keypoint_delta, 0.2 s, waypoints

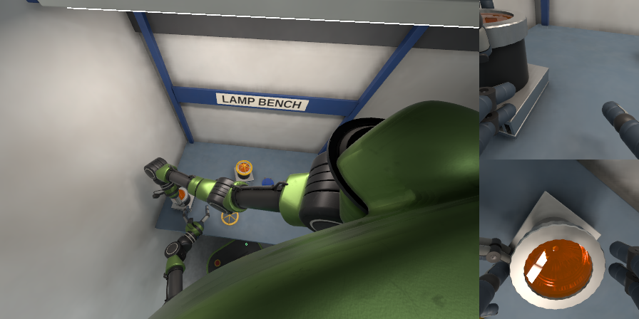R -329 834 289, -5 100 8, -53 -10 84, 98, tips 0 -58 145, 12 57 147, -12 57 146. L -234 898 236, -10 32 94, 100 4 9, 86, tips 0 52 146, 12 -51 146, -12 -51 147. Base. Camera 953, 0 85 53, 100 0 0

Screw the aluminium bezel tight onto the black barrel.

R500501500500499499502500500t500500500i500501500m500500500 L503505497488503497515511499t500500500i500500500m500513500 B500500500
